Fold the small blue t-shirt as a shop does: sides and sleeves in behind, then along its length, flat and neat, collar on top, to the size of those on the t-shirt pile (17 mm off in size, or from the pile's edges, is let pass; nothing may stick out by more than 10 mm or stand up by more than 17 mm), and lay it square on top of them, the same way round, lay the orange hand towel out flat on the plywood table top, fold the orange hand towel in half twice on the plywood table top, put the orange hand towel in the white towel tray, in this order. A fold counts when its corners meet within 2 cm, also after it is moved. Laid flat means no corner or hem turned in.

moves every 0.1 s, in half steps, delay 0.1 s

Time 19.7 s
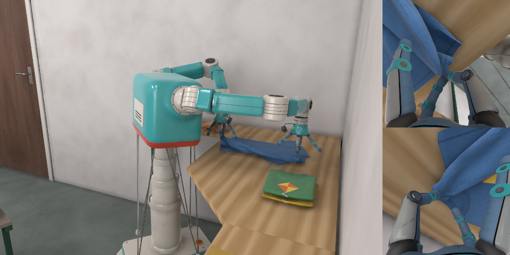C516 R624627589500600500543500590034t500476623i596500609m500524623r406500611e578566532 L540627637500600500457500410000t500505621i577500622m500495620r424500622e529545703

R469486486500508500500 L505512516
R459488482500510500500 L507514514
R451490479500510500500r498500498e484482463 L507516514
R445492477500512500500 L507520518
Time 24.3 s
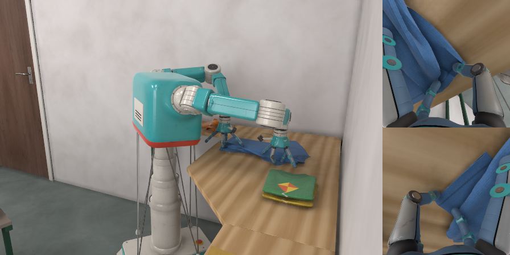C516 R601639582500600501582499557033t500476623i596500609m500523622r408500612e571568517 L543639631500600500468500405035t500524623i596500608m500476623r404500608e531553695

Rm500502501 Lm500500501
R498504498498500502500 Lt500499500m500499501
Rm500503502 Lt500496499i498500502m500505499r502500502
Lt500492497i495500504m500509497r505500504
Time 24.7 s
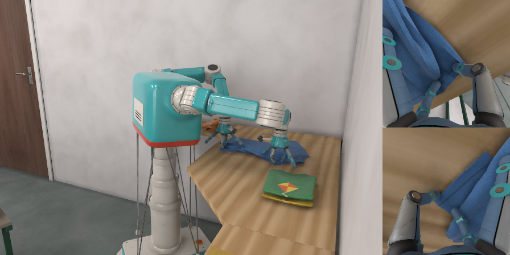C516 R601639582501600500582499557033t500476623i596500609m500522622r408500612e571568518 L543640631500600501468500405035t500524623i596500608m500476622r404500608e531553695

hold
Rm500504502 Lt500496499i495500504m500505499r505500504
Rm500504503 Lt500500501i495500504m500500501r505500504
Rt500505500m500498501 Lt500495499i495500504m500507498r505500504
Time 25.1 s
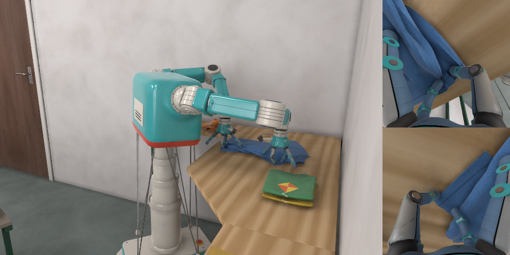C516 R601639582501600500582499557033t500476623i596500609m500522622r408500612e571568518 L543640631500600500468500405021t500517621i592500612m500483620r408500612e531554695

Rm500497501 Lt500486493i494500504m500520490r506500504
R496506498m500497501 Lt500481489i494500504m500526484r506500504
R496506498t500509496i498500502m500486495r497500497 Lt500487492i494500504m500519488r506500504
Rt500517490i495500504m500474486r499500500 Lt500494497i494500503m500509496r506500503
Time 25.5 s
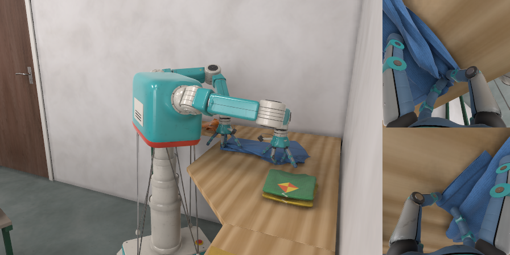C516 R601639582501600500582499557026t500481623i596500609m500520622r408500612e571568518 L543640631500600500468500405001t500508617i586500616m500494615r416500617e531554695

Rt500519489m500473483r503500502 Lt500498500i494500503m500504500r505500503
Rt500509495i495500504m500486492r504500503 Lt500500502i494500503m500500502r504500502
Rt500502500i495500504m500496499r505500504 Li495500503m500498503r504500502
Rt500508496i495500504m500488493r506500504 Lt500493498i497500502m500506498r501500500
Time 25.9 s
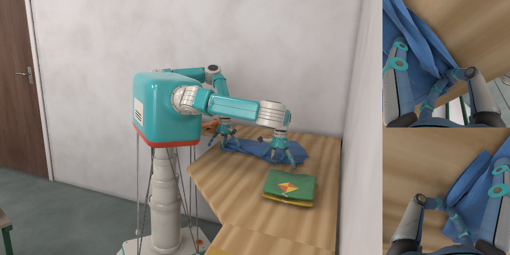C516 R601640582500600500582500557001t500491617i591500613m500505616r411500614e572569518 L543640631500600500468500405003t500510620i580500619m500494617r421500620e531554695

Rt500515490i494500504m500479484 Lt500489495m500511495r501500500
Rt500517489i494500504m500478483r503500502 Lt500483490m500519487
Rt500518488i494500504m500477482r504500502 Lt500479485i498500501m500525479
Rt500519488i494500503r504500502 Li497500501m500526478r501500501
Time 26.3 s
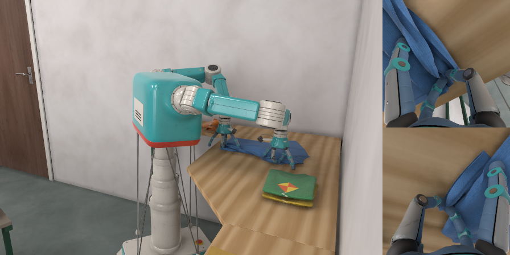C516 R600640582500600500582500557000t500491619i586500617m500505617r416500618e572569518 L543640631500600500468500405000t500507621i579500620m500494619r423500621e531554695

Ri494500503m500476481
Rt500519487i495500503m500475480r504500502 Li497500501r502500501
Rt500519486i494500503r504500502
Rt500520485m500474478 Lm500527477
Rr503500501
Ri494500503
R496498494 L496498498
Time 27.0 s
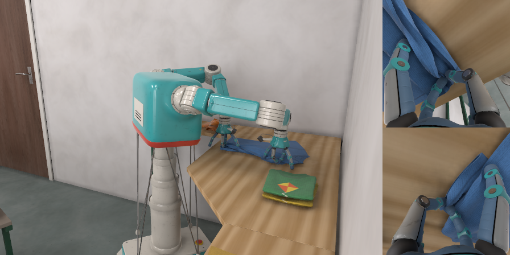C516 R600640582500600500582500557000t500492620i581500619m500505619r424500622e572569518 L543640631500600500468500405000t500507620i577500621m500494619r425500622e531554695

R493494488 L494492494500502500500
R489488479 L491486487500504500500
R484478473500498500500 L489478483500506500500
R482472469500496500500 L487472481500506500500
